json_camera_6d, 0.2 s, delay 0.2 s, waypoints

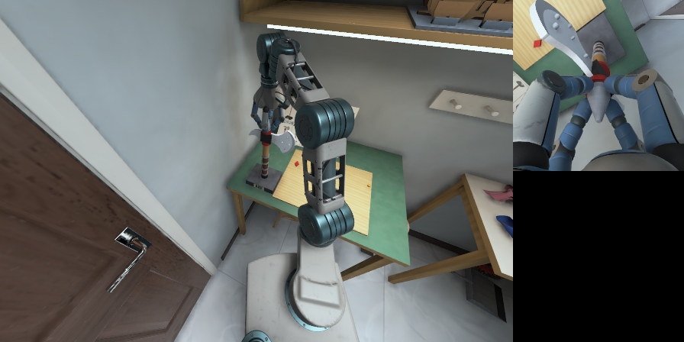R 44 -184 690, 0 64 77, -97 -19 16, 25, tips 0 -22 159, 23 0 158, 0 23 159, -22 0 159. Base. Camera 773, 0 -64 -77
{"arm": {"position": [0.044, -0.184, 0.690], "rotation": [-0.252, 0.744, -0.619, -0.968, -0.192, 0.163], "gripper": 0.025, "thumb": [0.000, -0.022, 0.159], "index": [0.023, 0.000, 0.158], "middle": [0.000, 0.023, 0.159], "ring": [-0.022, 0.000, 0.159]}, "base": [0.000, 0.000, 0.000]}

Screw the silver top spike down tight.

{"arm": {"position": [0.044, -0.184, 0.690], "rotation": [-0.433, 0.692, -0.578, -0.901, -0.330, 0.280], "gripper": 0.010, "thumb": [0.000, -0.016, 0.155], "index": [0.013, 0.000, 0.152], "middle": [0.000, 0.013, 0.153], "ring": [-0.012, 0.000, 0.153]}, "base": [0.000, 0.000, -0.001]}
